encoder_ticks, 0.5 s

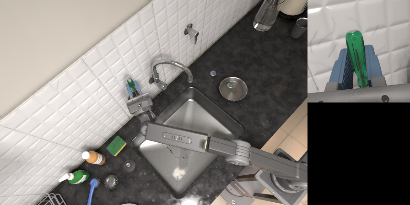R joints -32 55 36 67 -56 -75, 678 244 1246, 89 -34 31, -35 -94 -1, 21. Camera 290 356 1914, 37 -17 -91, -67 -73 -14
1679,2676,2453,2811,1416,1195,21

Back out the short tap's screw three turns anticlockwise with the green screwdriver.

1740,2540,2737,2416,1655,1673,0
